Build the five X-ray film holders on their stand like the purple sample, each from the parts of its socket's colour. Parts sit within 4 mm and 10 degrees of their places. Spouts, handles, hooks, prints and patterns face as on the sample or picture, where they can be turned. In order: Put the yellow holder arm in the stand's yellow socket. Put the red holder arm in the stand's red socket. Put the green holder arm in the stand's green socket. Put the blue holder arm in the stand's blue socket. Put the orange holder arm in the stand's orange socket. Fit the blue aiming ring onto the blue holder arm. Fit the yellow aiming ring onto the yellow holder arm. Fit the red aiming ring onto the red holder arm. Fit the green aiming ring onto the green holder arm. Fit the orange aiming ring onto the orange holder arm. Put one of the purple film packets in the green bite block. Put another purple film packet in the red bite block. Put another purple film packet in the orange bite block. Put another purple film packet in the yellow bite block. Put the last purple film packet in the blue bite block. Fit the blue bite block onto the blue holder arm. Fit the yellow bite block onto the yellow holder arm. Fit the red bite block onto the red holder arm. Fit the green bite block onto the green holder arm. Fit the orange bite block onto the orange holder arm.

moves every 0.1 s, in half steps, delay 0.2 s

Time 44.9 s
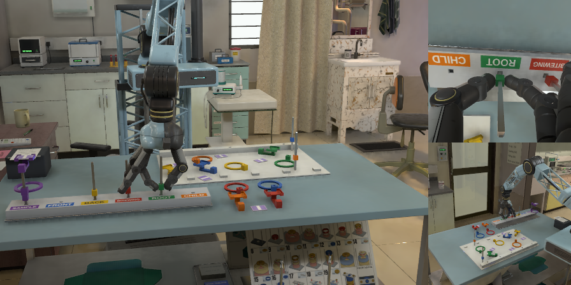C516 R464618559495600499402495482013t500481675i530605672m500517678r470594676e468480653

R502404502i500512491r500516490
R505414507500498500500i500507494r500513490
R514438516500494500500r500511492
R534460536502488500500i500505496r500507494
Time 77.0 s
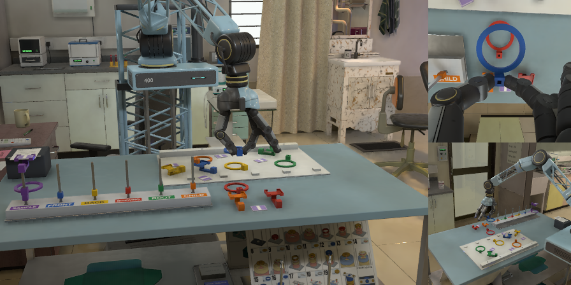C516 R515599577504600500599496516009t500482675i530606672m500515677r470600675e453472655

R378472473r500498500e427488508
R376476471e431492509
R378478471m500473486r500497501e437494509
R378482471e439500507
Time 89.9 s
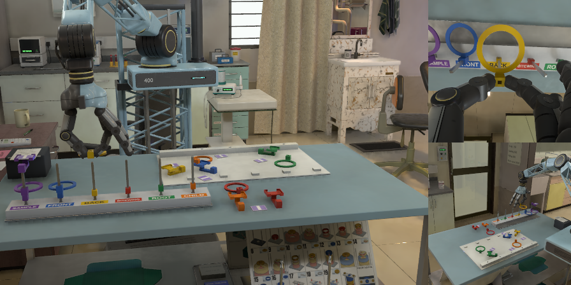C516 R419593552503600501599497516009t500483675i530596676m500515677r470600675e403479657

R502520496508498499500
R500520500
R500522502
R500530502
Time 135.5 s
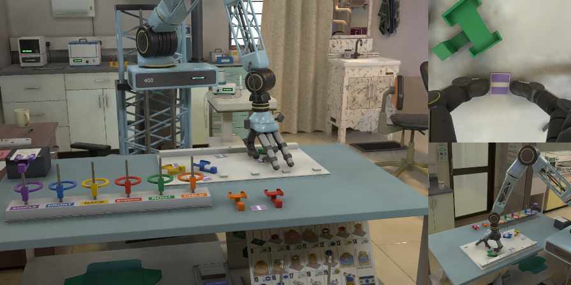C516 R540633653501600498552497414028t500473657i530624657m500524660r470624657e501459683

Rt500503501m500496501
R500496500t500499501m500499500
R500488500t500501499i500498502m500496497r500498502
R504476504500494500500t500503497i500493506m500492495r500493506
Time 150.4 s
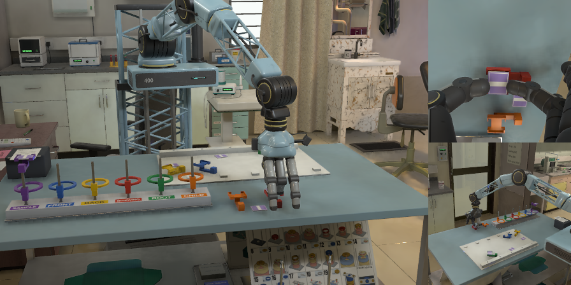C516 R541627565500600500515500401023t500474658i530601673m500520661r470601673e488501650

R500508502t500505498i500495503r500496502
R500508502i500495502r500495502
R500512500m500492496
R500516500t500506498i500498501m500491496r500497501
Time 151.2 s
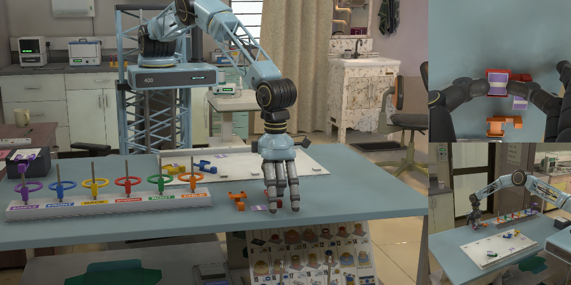C516 R541629565500600500516500401023t500474658i530596676m500520660r470595676e488502650

Ri500512494r500512494
Ri500512493r500512493
Ri500509494r500509495
hold
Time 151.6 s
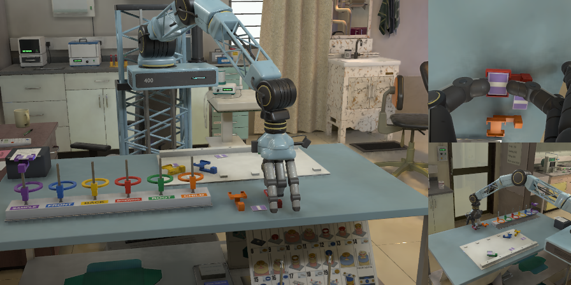C516 R541629565500600500516500401023t500474658i530605672m500520660r470604672e488502650

Rt500503499i500503498m500496499
Rt500501500i500499501m500499500r500498501
R500506502t500499500i500497502m500501500r500496502
hold
Rt500498500m500501500
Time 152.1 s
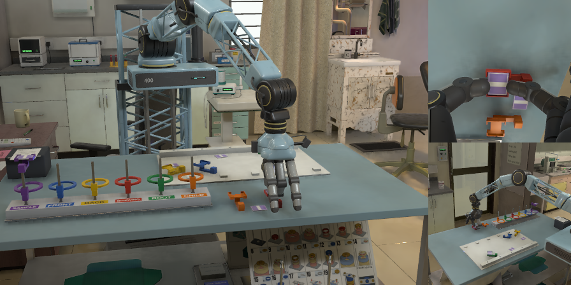C516 R541629565500600500516500401023t500474658i530610668m500520660r470609669e488502650

Rt500498500i500499501m500502500
R498502500t500496500m500504501
R496496498t500492501i500505497m500510500r500506496
R493486493t500495500i500510493r500511492
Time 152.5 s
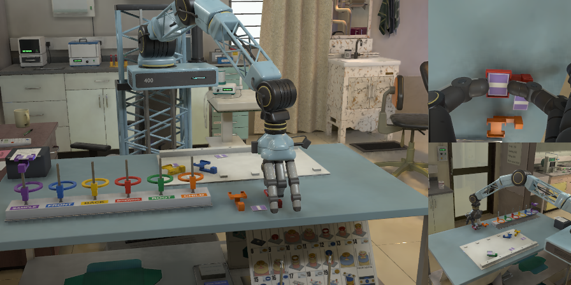C516 R541629565500600500516500401027t500472658i530608669m500522660r470607670e488502650

R486480482t500498500i500513491m500505500r500513491
R475478471498500500500i500511492r500510492
R461478456t500501500i500507494r500507494
R451480446496500500500i500504497r500504496
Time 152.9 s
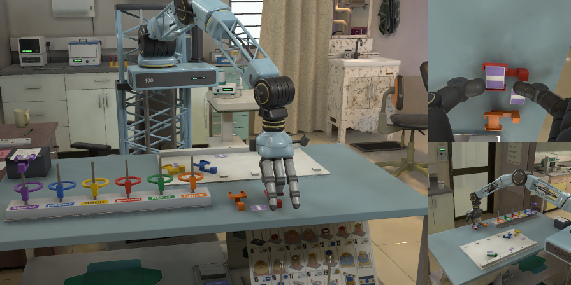C516 R539627563500600500516500401039t500467658i530619662m500530660r470619662e487502650

R455494453i500503497r500503497
R469506469r500502499
R486508484498500500500i500502498
R495502493
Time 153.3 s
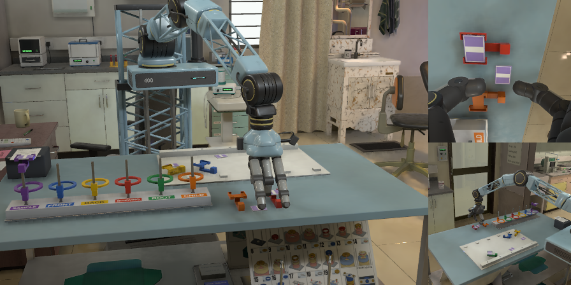C516 R530624553500600498516498401038t500468658i530624657m500530660r470624657e481505647

hold
hold
R502516500
R502530500
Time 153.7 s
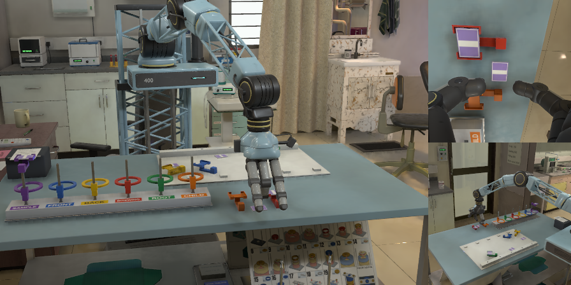C516 R529625552500600497516497401038t500468658i530625657m500530660r470625657e481505647

R502540500
R502538498
R500528500
R500520500
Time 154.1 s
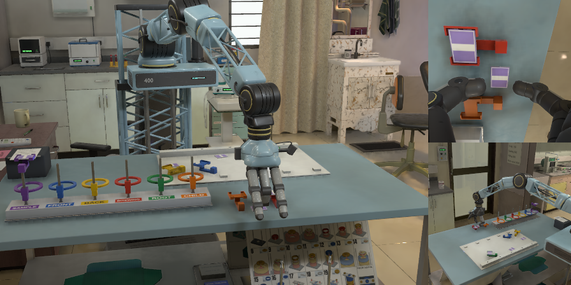C516 R530632552500600497516497401038t500468658i530625657m500530660r470625657e482510646

R500510500
R500504500
hold
hold
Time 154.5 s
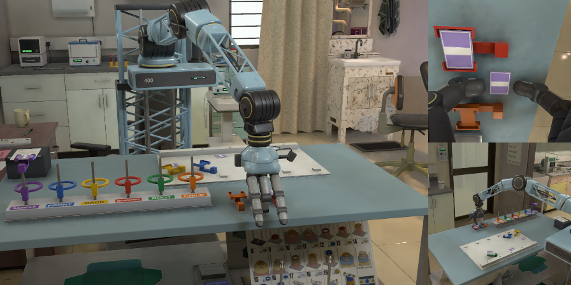C516 R530634552500600497516497401038t500468658i530625657m500530660r470625657e482512645

R500502500t500503500m500497500
R500504500t500505500m500495500
hold
Rm500495500
Rt500503501m500495500
Rm500495500
Rt500503500m500495500
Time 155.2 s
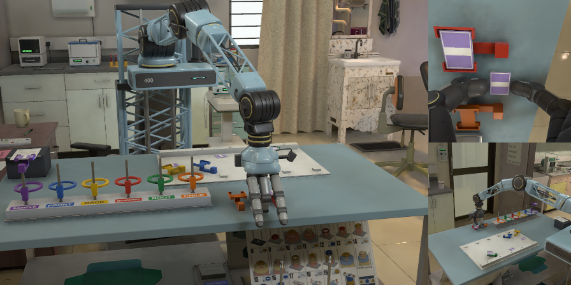C516 R530635552500600497516497401029t500472657i530625657m500525660r470625657e482512645

R500502498t500503500m500495500
R500494500t500499500m500499500
R498484502t500501499i500498502m500496498r500499501
R487468507t500503498i500493506m500493496r500495504
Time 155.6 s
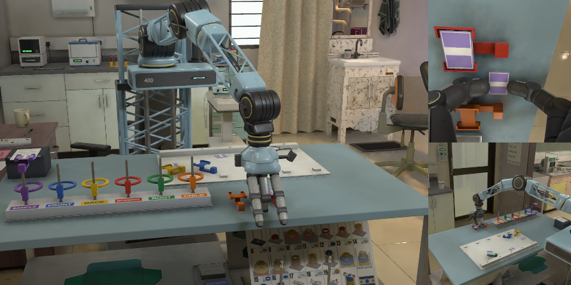C516 R530634552500600497516497401023t500474658i530625657m500521660r470625657e482512645

R476456516502500500500t500505497m500491495r500491508
R457448528i500492506
R444448538504500500500t500507497i500492506m500490495r500492506
R444466538504500500500i500492506m500490496r500492506
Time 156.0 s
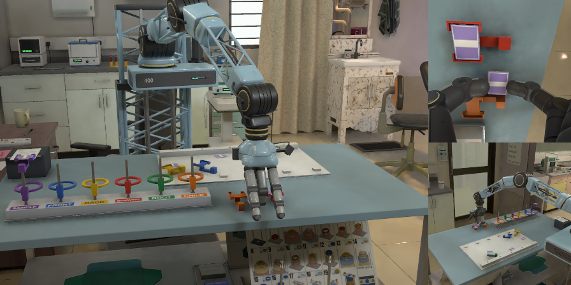C516 R527629553500600497516497401023t500473658i530620661m500520660r470620661e480506646

R455492529504500500500i500492505r500492506e464464502
R476516516504500500500i500492505r500492505
R489520505i500492505r500496503
R500514502i500492505
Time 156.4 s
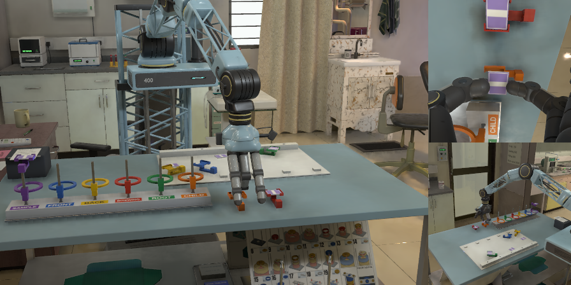C516 R517622561500600499516499401023t500473658i530611668m500520660r470611668e473491649

Ri500492505r500498501
Ri500494503r500500499
hold
R502500500
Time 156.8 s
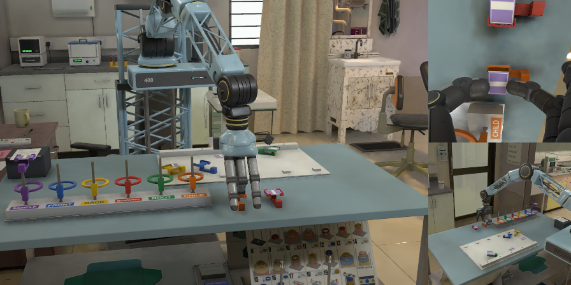C516 R515625561500600500516500401023t500474658i530600674m500520660r470605672e472493648

R502504500500498500500i500497501
R500508500500496500500
R500510500
R500508500
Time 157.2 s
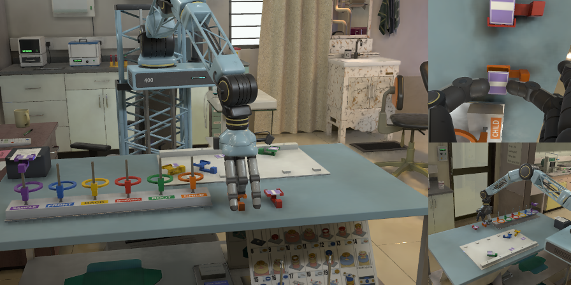C516 R515625561500600500517500401023t500474658i530597675m500520660r470602674e472493648

hold
R500502500
hold
hold
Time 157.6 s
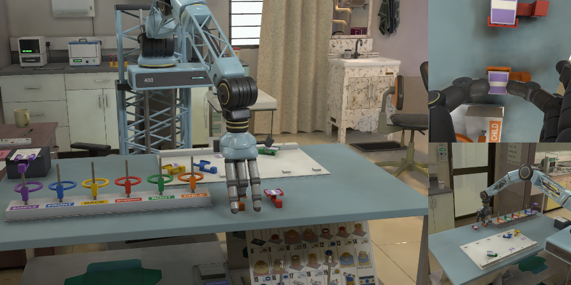C516 R515627561500600500518500402023t500474658i530595676m500520660r470602674e472494647

R500502500t500508497m500488494
R498504500t500509496m500486493
R498508500
R498510500t500510496i500499500m500485493
R500514502
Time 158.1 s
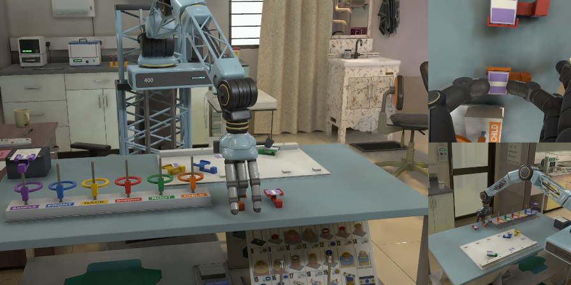C516 R515628561500600500518500402023t500474658i530595676m500520660r470602674e472495647

R500518500
R500516500
Rt500508497i500501500m500488495
R500510502t500506498i500504498m500491497r500508495
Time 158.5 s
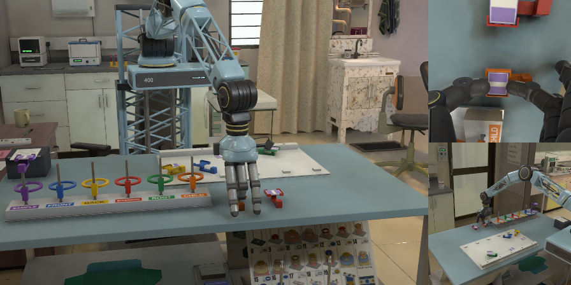C516 R515629561500600500518500402022t500474658i530594676m500520660r470602674e472496647

R500506502t500504499i500509496m500494498r500511493
Ri500512494r500513491
Ri500512494r500511492
Ri500509495
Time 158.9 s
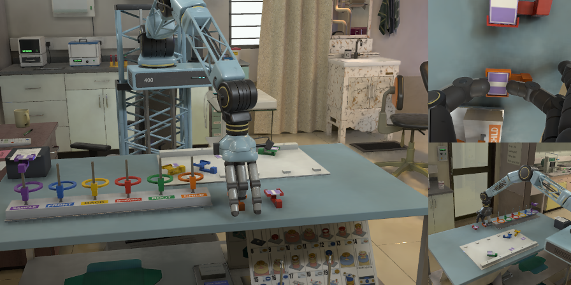C516 R515629561500600500518500402022t500474658i530600674m500520660r470608670e472495647

hold
Rt500503499m500495499
Rt500501500i500499501m500498500r500501500
Rt500499500i500497502m500501500r500499501
R500508500
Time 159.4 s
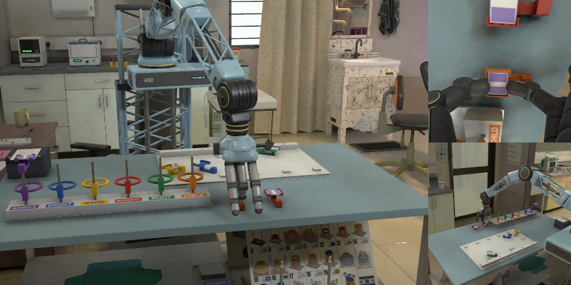C516 R515629561500600500518500402022t500474658i530611668m500520660r470613667e472495647

Rt500498500i500498501
Rm500502500
R498502502t500496500m500504500
R498494502t500493500i500506496m500509500r500504497
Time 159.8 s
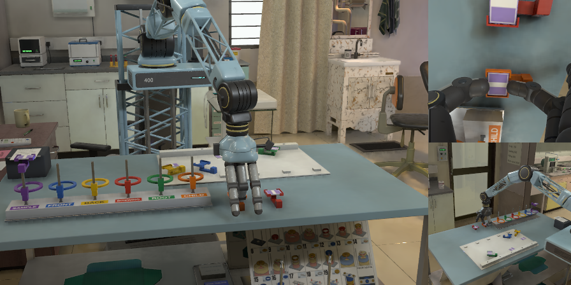C516 R515629561500600500518500402024t500473658i530608670m500520660r470613667e472496647

R499482506i500511492m500509500r500508494
R500468516500506500500t500498500i500513490m500505500
R499460530500512500500t500501500i500511492m500501500r500506495
R496454558500522500500i500507494r500505496
